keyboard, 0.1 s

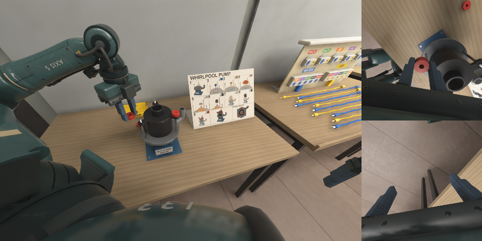R 414 302 93, 0 100 0, -88 0 48, 110. L -175 254 321, -1 100 0, 50 0 87, 28. Base. Head 29 41. Camera 508, 0 66 75, 100 0 0

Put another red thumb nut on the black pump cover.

L> d10 r3 w3 q8 x13
